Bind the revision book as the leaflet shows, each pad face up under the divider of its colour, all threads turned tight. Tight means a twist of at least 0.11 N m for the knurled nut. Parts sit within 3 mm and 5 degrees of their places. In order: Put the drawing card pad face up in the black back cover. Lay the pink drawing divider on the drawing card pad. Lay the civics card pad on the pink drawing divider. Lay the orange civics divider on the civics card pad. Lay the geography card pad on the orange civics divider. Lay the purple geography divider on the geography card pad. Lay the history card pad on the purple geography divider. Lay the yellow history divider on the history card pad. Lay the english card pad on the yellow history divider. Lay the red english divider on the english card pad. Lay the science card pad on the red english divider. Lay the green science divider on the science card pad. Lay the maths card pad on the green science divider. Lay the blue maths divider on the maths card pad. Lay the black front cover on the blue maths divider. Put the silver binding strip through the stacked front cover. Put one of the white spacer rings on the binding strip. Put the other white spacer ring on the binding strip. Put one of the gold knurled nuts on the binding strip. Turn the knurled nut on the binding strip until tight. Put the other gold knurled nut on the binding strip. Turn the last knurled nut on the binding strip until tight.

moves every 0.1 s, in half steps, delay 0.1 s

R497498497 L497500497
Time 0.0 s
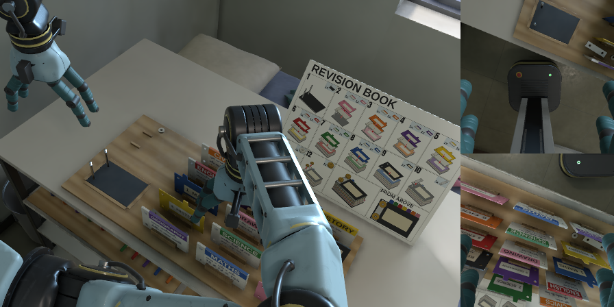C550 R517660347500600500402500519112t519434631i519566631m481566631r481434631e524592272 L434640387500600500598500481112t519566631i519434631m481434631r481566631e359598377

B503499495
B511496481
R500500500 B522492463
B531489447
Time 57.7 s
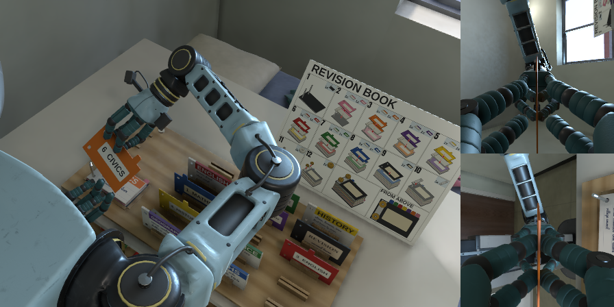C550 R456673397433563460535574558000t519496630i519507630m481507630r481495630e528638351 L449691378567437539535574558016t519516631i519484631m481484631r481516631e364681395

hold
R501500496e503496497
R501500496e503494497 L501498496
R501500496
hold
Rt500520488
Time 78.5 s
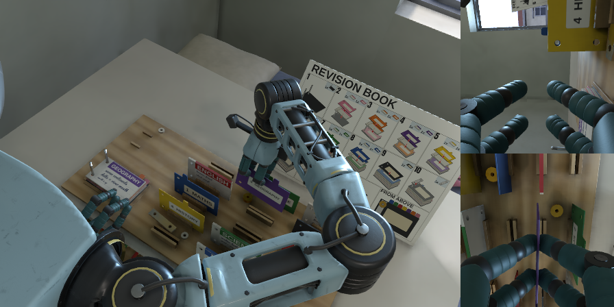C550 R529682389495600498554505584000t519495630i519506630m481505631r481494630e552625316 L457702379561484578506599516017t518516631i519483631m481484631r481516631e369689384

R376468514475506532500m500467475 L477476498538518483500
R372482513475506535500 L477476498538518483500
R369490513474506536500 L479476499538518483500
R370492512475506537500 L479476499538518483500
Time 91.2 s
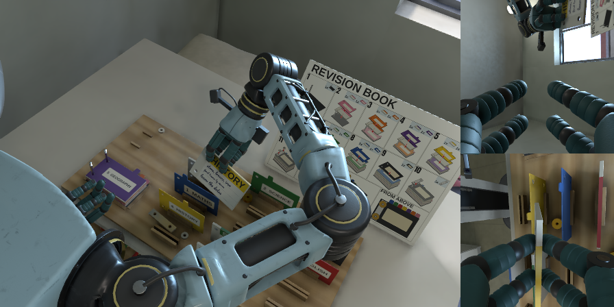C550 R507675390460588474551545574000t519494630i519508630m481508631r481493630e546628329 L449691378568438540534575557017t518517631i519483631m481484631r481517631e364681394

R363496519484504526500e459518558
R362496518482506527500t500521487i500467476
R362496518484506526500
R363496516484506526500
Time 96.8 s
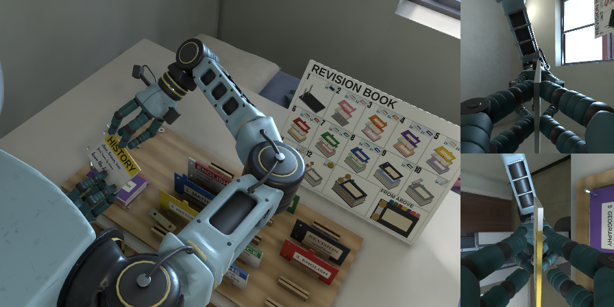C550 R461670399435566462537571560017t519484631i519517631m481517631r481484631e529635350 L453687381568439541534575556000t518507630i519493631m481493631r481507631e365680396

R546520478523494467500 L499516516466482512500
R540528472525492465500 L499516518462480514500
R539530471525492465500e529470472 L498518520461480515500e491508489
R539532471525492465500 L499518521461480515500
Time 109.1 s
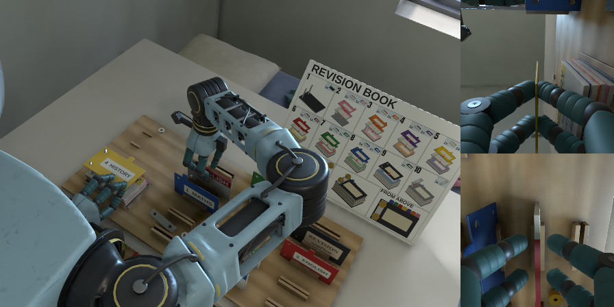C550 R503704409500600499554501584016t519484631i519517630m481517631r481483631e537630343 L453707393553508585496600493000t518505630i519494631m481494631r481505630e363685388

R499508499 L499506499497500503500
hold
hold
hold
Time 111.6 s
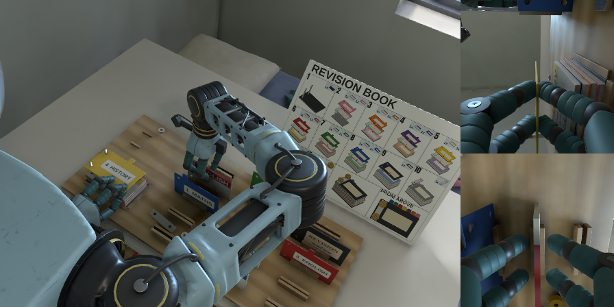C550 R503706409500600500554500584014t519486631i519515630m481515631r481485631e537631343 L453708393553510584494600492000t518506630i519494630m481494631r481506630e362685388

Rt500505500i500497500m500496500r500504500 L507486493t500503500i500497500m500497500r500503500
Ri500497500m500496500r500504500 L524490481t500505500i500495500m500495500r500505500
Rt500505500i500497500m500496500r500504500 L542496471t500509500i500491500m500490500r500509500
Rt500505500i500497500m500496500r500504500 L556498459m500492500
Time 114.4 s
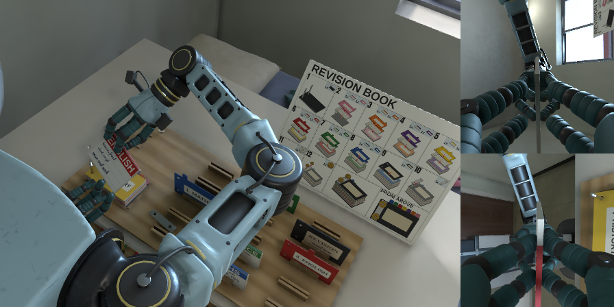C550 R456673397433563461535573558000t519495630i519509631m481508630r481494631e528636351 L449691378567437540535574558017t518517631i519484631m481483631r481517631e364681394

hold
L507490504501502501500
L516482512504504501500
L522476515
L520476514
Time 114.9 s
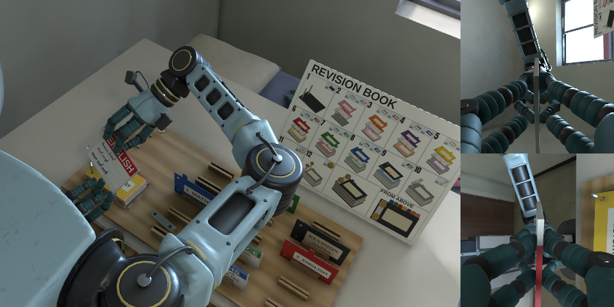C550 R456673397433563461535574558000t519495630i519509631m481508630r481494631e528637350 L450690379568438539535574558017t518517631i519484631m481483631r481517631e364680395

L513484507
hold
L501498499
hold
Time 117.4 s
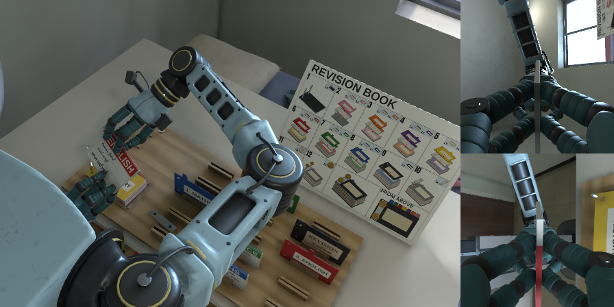C550 R456673397433563461535574558000t519494630i519510631m481509631r481493631e528637350 L453687381568437538535573558000t518507630i519493631m481493631r481508630e364679397

Rt500491500i500507500m500507500r500492500
Rt500490500i500507500m500508500r500492500
Rt500494500i500503500m500504500
Rm500501500r500497500
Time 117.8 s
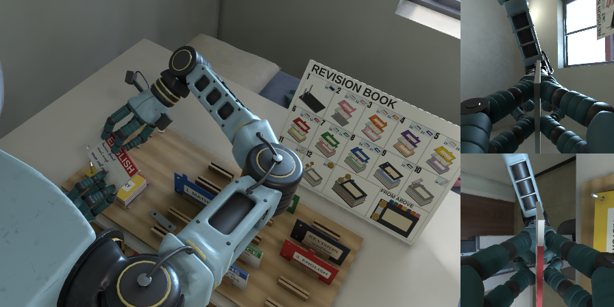C550 R456673397433563461535574558014t519486631i519516631m481516631r481487631e528637350 L453687381568437538535573558000t518507629i519493631m481493631r481508630e364679397

R509492503
R527478509
R557474507503498494500 L500500500497498503500
R589482491510498487500 L502504504489494506500
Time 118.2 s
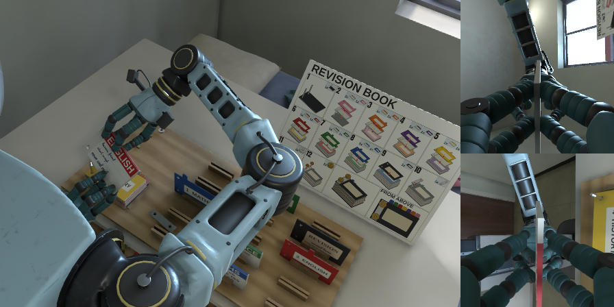C550 R457672398433563461535574558017t519483631i519517631m481517631r481484631e528636350 L453687381568437538535573558000t518507629i519493631m481493631r481508630e364679397

R611498467514496480500 L500508508479490508500
R620510452518496475500e569474433 L502514513471486511500
R623518443518494473500 L500516517464482512500
R622524442518494473500 L501516520462478514500
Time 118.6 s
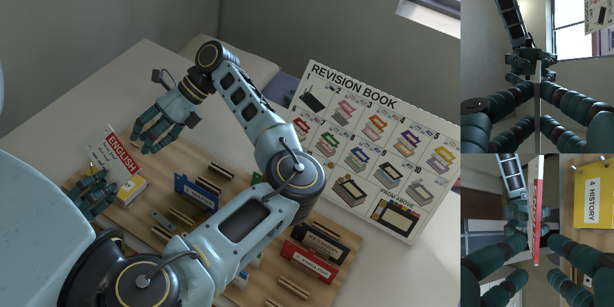C550 R475670395440572465541566564017t519483631i519517631m481517631r481484631e537632343 L453689383569445547529580552000t518507629i519493631m481493631r481508630e363680395

R622524442516494471500 L498518520461478515500
R620526440516494471500 L499518518459478514500e497508486
R622526439516494471500 L499518518459480514500
R622526439518494473500 L501516520459480514500
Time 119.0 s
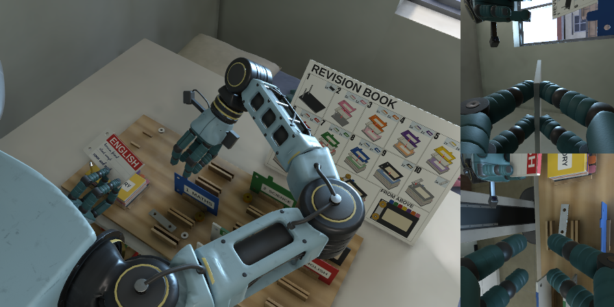C550 R496675385453584472549551571017t519483631i519517631m481517631r481484631e547630328 L453692387565464567516593534000t518507629i519493631m481493631r481508630e361682392

R620526440518494473500 L499518521461478515500
R620524440519494471500e524494405 L499518521461478515500
R620526440518494470500e519492405 L499526518465482514500
R620526440518494470500 L499534513475486509500
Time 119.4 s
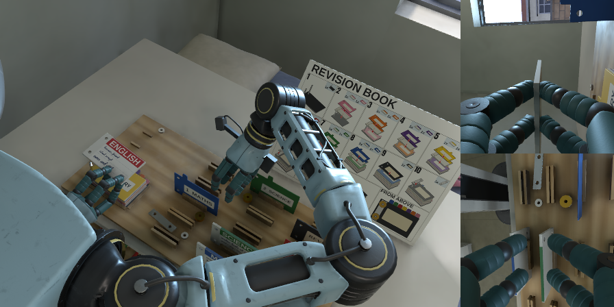C550 R518680375468593481553534577017t519484631i519517631m481517631r481484631e553629311 L453696391558487580505599512000t518507629i519493631m481493631r481508630e362683390

R619526442516494471500 L499534507485492505500
R619526442516494471500 L497522503
R616530442518494473500 L497510500
R613538442518494473500
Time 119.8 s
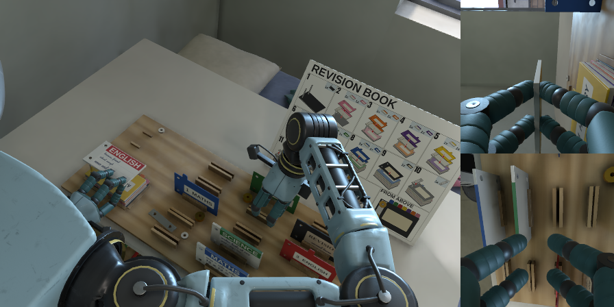C550 R539685365484598490555517582017t519484631i519517631m481517631r481484631e555629294 L453702393553499585500600501000t518507629i519493631m481493631r481508630e362685388

R595546452515496476500
R564552467509496481500
R533544482
hold
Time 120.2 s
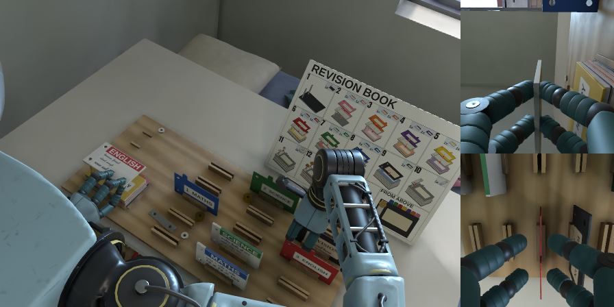C550 R557692357498600499554502584017t519484631i519517631m481517631r481484631e553631281 L453702393553500585500600500000t518507629i519493631m481493631r481508630e362685388

hold
R499500499
hold
hold
hold
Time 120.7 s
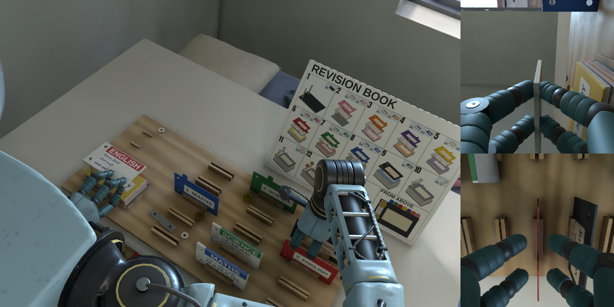C550 R558696356500600500553501585017t519484631i519517631m481517631r481484631e553631281 L453702393553500585500600500000t518507629i519493631m481493631r481508630e362685388

hold
R496498502 L497500500
Lt500480488m500534474r500467477
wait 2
R497510500 L496504499497498500500
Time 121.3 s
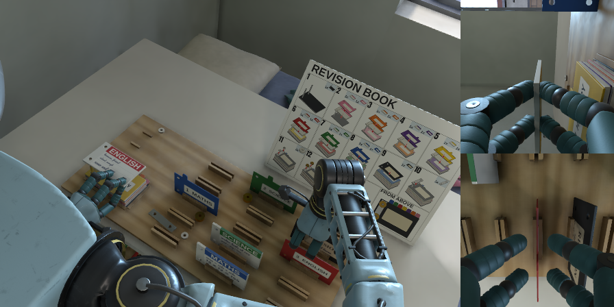C550 R558696356500600499554501584017t519484631i519517631m481517631r481484631e553631281 L453702393553500585500600500000t518507629i519493631m481493631r481508630e362685388

R496522499501500499500 L496510499494498503500
R496536499 L496516499492498506500
R497544500 L497518500490498507500
R497540500 L497520500489498506500
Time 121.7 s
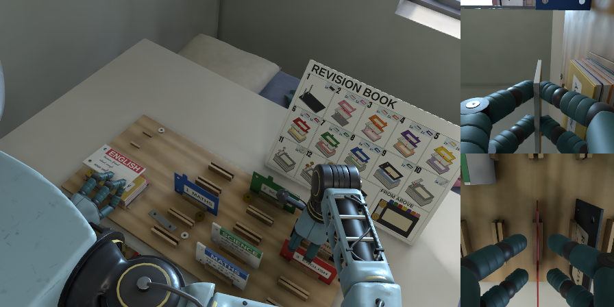C550 R558700356500600500554500584017t519484631i519517631m481517631r481484631e553632281 L453704393552504585498600497000t518507629i519493631m481493631r481508630e362685387

R497532500 L497518500490500504500
hold
R499506499 L497506500496500502500
hold
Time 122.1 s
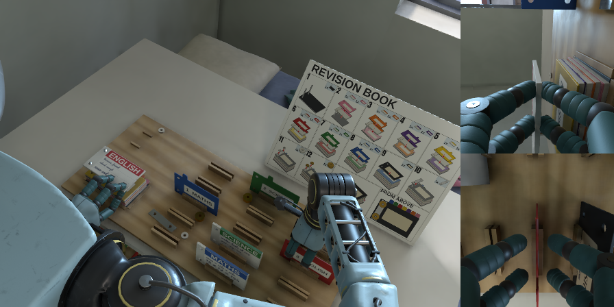C550 R558705357500600500553500584017t519484631i519517631m481517631r481484631e553633282 L453707393552509585495600492000t518508630i519494630m481493631r481507630e362686387

R499500499 Li500532477
hold
L499498499
L499490499504500496500e504498507
L499480499510500493500
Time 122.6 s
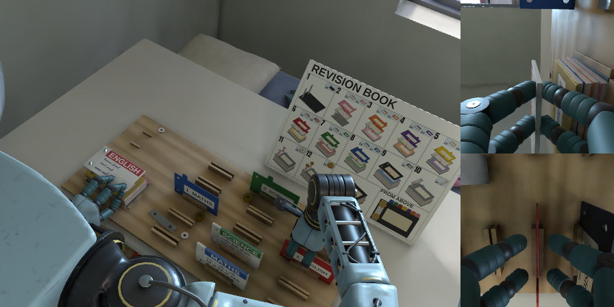C550 R558706356500600500553500584017t519484631i519517631m481517631r481484631e553633282 L453707393551510585495600492000t518508630i519494630m481493631r481508630e362686387

L499474499513500493500
L497472497513500493500
L496480499508500494500
hold
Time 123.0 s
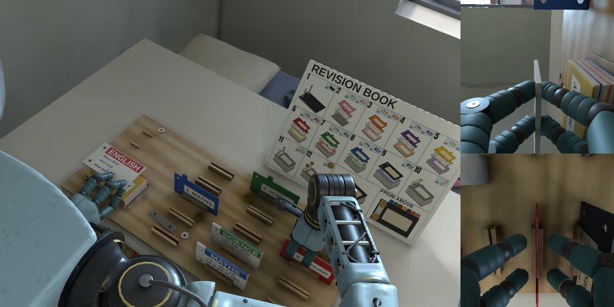C550 R558706357500600500553500584017t519484631i519517631m481517631r481484631e553633282 L453704393552503586498600498000t518508630i519494630m481493630r481508631e363685388

hold
hold
L499508499500500500500
L500516500497500503500
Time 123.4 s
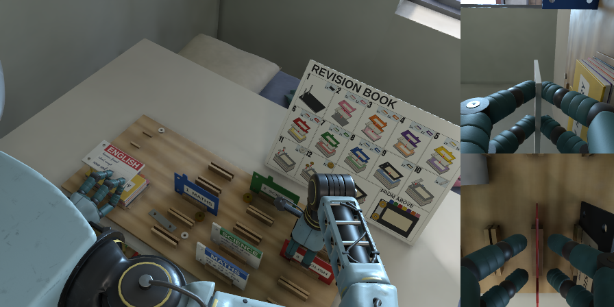C550 R558705357500600500554500584017t519484631i519517631m481517631r481484631e553633282 L453702393552500586500600500000t518508630i519494630m481493630r481508631e363685388

L500520500493500504500
L499518499492500506500
L499518499489500506500
L499516499490500504500
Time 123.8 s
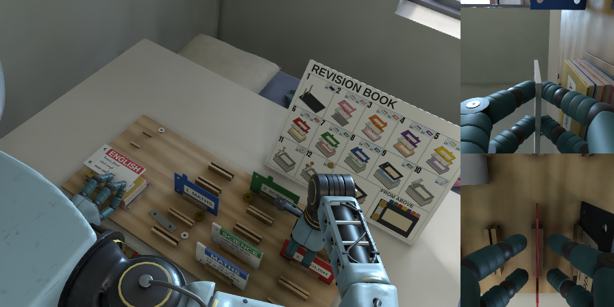C550 R558705357500600500553500584017t519484631i519517631m481517631r481484631e553633282 L453706393552505586497600496000t518508630i519494630m481493630r481508631e363686387

L497510500493500504500
hold
hold
hold
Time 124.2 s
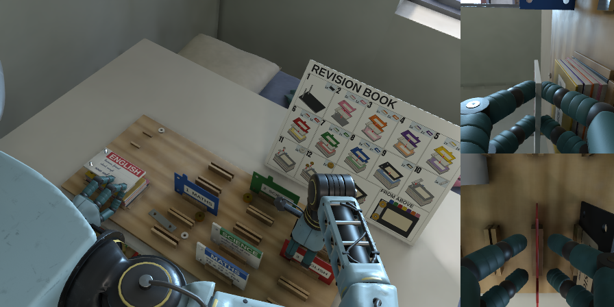C550 R558705357500600500553500584017t519484631i519517631m481517631r481484631e553633282 L453708393551510585495600492000t518508630i519494630m481493630r481508631e362686387

Rt500504500i500495500m500496500r500505500 L499494499t500484492i500525485m500527482r500474484
L500490497t500494498i500509496m500510495r500490496
Rm500496500r500505500 L501488496t500501500i500499500m500499500r500501500
Rt500504500i500495500m500496500r500505500 L507488493t500503500i500497500m500497500r500503500
Rt500504500i500495500m500496500r500505500 L522492482t500505500i500496500m500495500r500505500
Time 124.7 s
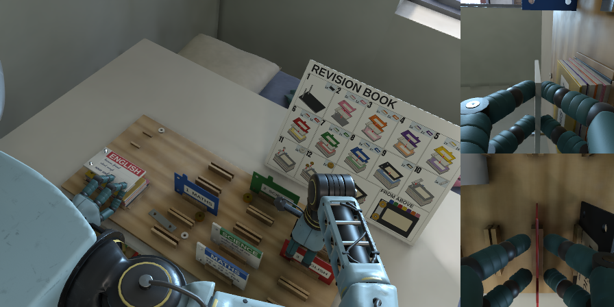C550 R558705357500600500553500584009t519487631i519513631m481513631r481488631e553633282 L453706393551510585495600492001t518509630i519492631m481492631r481509631e362686387

Ri500495500m500496500r500505500 L540496469t500507501i500493500m500492500r500507500e546520486
Rt500504500i500495500m500496500r500505500 L553498459i500493500e560526480
R499494499t500504500i500495500m500496500r500504500 L551496452501502499500t500503501i500495500m500496500r500503500
R497476500i500500499m500496501r500500499 L523490447506504497500
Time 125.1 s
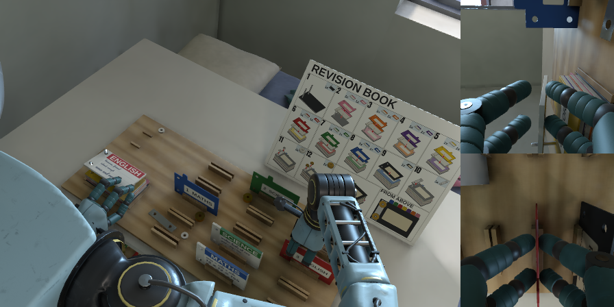C550 R558705357500600500554500584001t519491631i519508631m481509631r481492631e553633282 L459705389551509585495600492014t518516631i519486631m481485631r481516631e369689385

R497450500t500503499i500493497m500494498r500508497 L490486446511506494500
R496418499t500512494i500479488m500481489r500522488 L471482461520512491500
R492394500t500520488i500467478m500470479r500533478 L468482478529516487500
R476386508496502504500t500522486i500465475m500467475r500535474 L473482494536518485500
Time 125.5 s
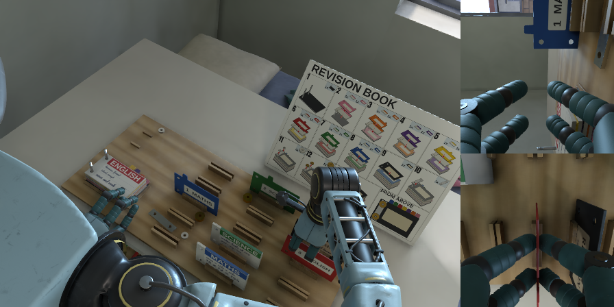C550 R558698356500600500554500584000t519493631i519507631m481507631r481494631e553632281 L461703380554503584497600498017t518516631i519484631m481484631r481517631e372691381

R455394518493502510500i500466475e506478528 L477482498539518485500e485480530
R427418530488504516500e508478552 L477480498538518483500e489480531
R405444539486504520500 L476480499538518483500
R388468545484504523500 L476480499538518483500
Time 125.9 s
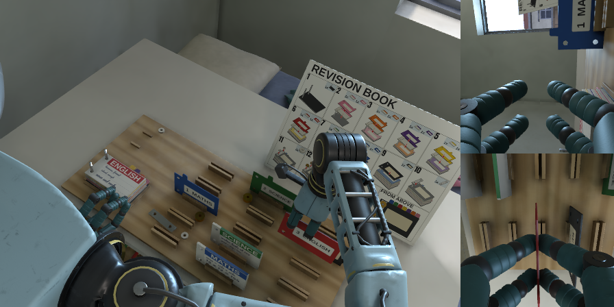C550 R552680359496600498555504584000t519494630i519506631m481506631r481495631e554629284 L457700379562480576507598520017t518516631i519483631m481484631r481517631e368688386

R381482547482504525500 L476480499538516483500
R378490547481504526500 L477480498538516483500
R378494547482504527500 L479480499538518483500
R378494547482504527500e490498589 L479482499538518486500
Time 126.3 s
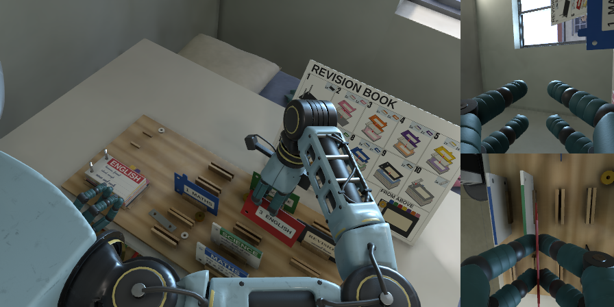C550 R532676367482598488555520581000t519494630i519506631m481506631r481495631e555627298 L453696378566458562520590539017t518516631i519483631m481484631r481517631e366685391

R378494547484506526500e484500592 L479482499535516486500
R378494547484506526500e480502591 L483484498531514488500e488488510
R378496547484506526500e473508590 L487488499522510491500e486492503
R378496547484504526500e468514589 L493494499514506494500
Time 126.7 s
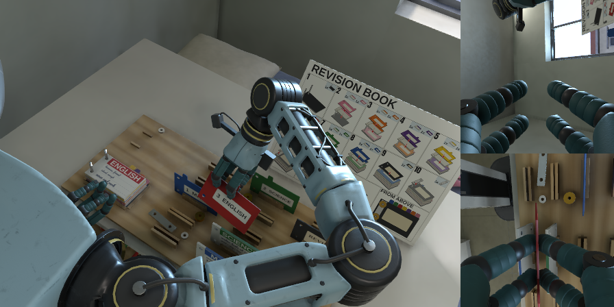C550 R512675375468592479553536577000t519494630i519506631m481506631r481495631e553627314 L450692378568441545531578554017t518516631i519483631m481484631r481517631e365681394

R378496547484504526500e463514586
R378496547484506526500e457518586
R378496547484506526500e451520583 L499498499
R378496547484506526500e445524581
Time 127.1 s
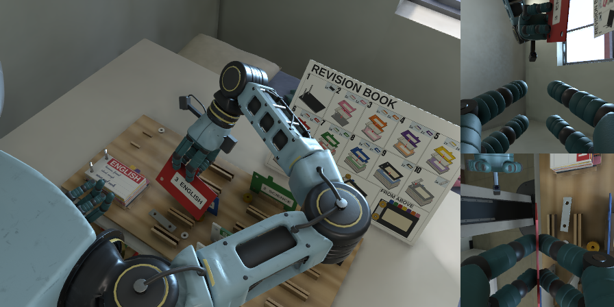C550 R491674384454584470548552571000t519494630i519506631m481506631r481495631e546629329 L449691378567437539535573558017t518516631i519483631m481484631r481517631e364681394

R378496547484506526500e440524578
R379496545484506526500 L499500499
R385498543484506526500
R406498535488506522500
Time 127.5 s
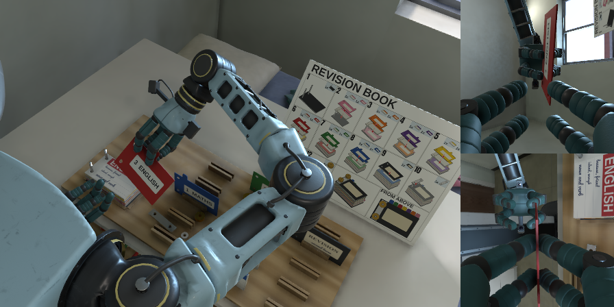C550 R470673392441572463541565563000t519494630i519506631m481506631r481495631e536633343 L449691378567437539535574558017t518516631i519483631m481484631r481517631e363681394

R430498524492504517500
R459498514
hold
hold
